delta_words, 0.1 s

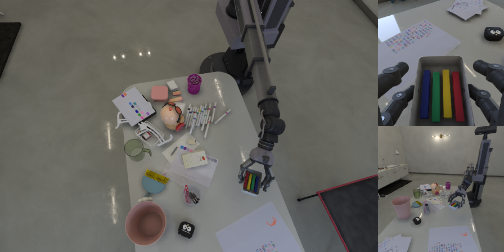R 298 868 184, -26 56 -79, -95 0 31, 82, tips 18 -49 147, 18 49 147, -18 40 148, -18 -40 148. Camera 1009, 4 89 45, 100 -4 0

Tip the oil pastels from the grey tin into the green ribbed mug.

R right 1 up 23 tipaway 1 close 1t500500500i500500500m500491499r500509499
